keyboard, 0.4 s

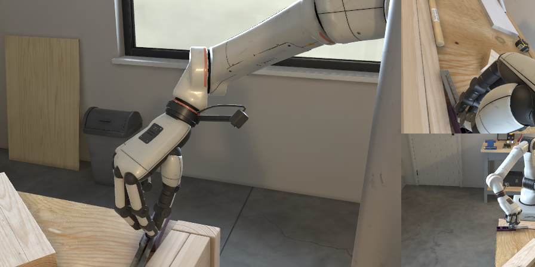R -88 431 673, 0 100 0, -83 0 -55, 0, tips 21 58 176, 34 73 178, 8 72 177, -14 59 84, -30 58 76. Camera 475, 0 36 93, 100 0 0

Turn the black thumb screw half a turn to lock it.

> f6 s2 e15 thumb 0 5 -2 index 0 -2 -1 middle 0 -3 -1 ring 0 0 1 little -1 0 1
